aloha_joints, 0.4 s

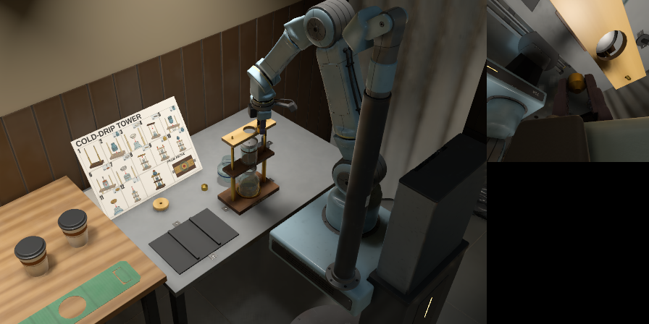R joints -7 15 -7 129 -8 42 -74, 427 7 337, 1 0 -100, 87 -49 1, 24. Torso joints 576. Base. Camera -513 946 1285, 57 -52 -63, -67 -74 0
[-0.127, 0.269, -0.125, 2.245, -0.131, 0.725, -1.285, 0.33, 0.576, 0.000, 0.000, 0.000]

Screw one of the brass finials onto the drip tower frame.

[0.122, 0.333, 0.012, 2.122, -0.208, 0.795, -2.013, 0.00, 0.576, 0.000, 0.000, 0.000]
